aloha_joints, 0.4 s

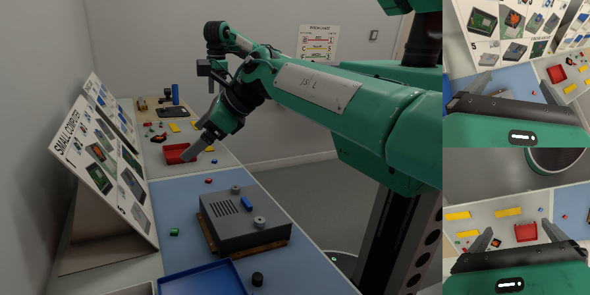R joints 157 81 -134 117 -72 106 -145, 416 -459 228, 0 0 -100, 0 100 0, 110. L joints 100 26 -86 108 70 -62 66, 607 -58 220, 52 -48 -70, -48 -85 23, 110. Torso joints 507. Base. Camera 735 456 430, -32 -86 -40, -94 34 1
[1.749, 0.453, -1.501, 1.893, 1.215, -1.075, 1.153, 1.00, 2.747, 1.420, -2.342, 2.045, -1.254, 1.853, -2.535, 1.00, 0.507, 0.000, 0.000, 0.000]

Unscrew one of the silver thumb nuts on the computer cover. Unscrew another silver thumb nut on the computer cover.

[1.746, 0.487, -1.516, 1.916, 1.527, -1.402, 1.475, 1.00, 2.746, 1.420, -2.343, 2.045, -1.255, 1.853, -2.535, 1.00, 0.507, 0.000, 0.000, 0.000]
